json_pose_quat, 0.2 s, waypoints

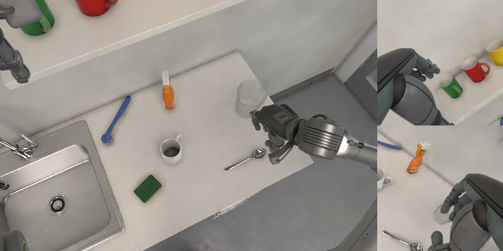R 497 -432 335, -2 -1 -100, 100 0 -2, 23, tips 19 25 128, 20 80 130, 7 52 88, -12 48 79, -25 46 71. L 640 -21 862, 33 -4 -94, -94 12 -33, 114, tips 18 13 147, 25 -124 148, 5 -124 149, -15 -125 145, -33 -123 122. Camera 326 -111 1110, 35 -17 -92, -44 -90 0
{"right": {"position": [0.497, -0.432, 0.335], "rotation": [0.007, -0.707, -0.707, 0.011], "gripper": 0.023, "thumb": [0.019, 0.025, 0.128], "index": [0.020, 0.080, 0.130], "middle": [0.007, 0.052, 0.088], "ring": [-0.012, 0.048, 0.079], "little": [-0.025, 0.046, 0.071]}, "left": {"position": [0.640, -0.021, 0.862], "rotation": [0.110, -0.653, 0.739, -0.126], "gripper": 0.114, "thumb": [0.018, 0.013, 0.147], "index": [0.025, -0.124, 0.148], "middle": [0.005, -0.124, 0.149], "ring": [-0.015, -0.125, 0.145], "little": [-0.033, -0.123, 0.122]}}

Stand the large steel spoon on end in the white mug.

{"right": {"position": [0.510, -0.427, 0.265], "rotation": [0.001, -0.707, -0.707, 0.000], "gripper": 0.014, "thumb": [0.020, 0.033, 0.128], "index": [0.020, 0.077, 0.129], "ring": [-0.012, 0.048, 0.080]}, "left": {"rotation": [0.105, -0.654, 0.739, -0.122]}}
